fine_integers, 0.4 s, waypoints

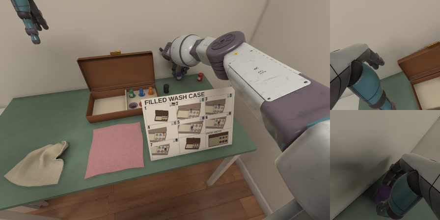R 979 -482 59, 12 0 -99, 18 -98 2, 50, tips 21 23 153, 30 93 155, 5 93 154. L 849 171 477, 0 0 -100, -100 0 0, 119, tips 22 14 152, 30 -130 154, 6 -130 154. Base. Head -23 48. Camera 182 -31 654, 62 -26 -74, -39 -92 0
97909,-48198,5919,31162,2870,1916,4985,2095,2272,15273,3018,9292,15451,535,9303,15400,84950,17096,47661,-22199,22203,-15,11900,2156,1360,15193,2991,-12959,15360,582,-13012,15448,0,0,0,-4017,8363

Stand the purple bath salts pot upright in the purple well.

97947,-48213,5873,31159,2868,1920,4241,2095,2772,15272,3018,8792,15451,535,8904,15400,85061,17062,47730,-22231,22201,6,11900,2156,1360,15193,2991,-12960,15360,582,-13012,15448,-20,-33,0,-4017,8361
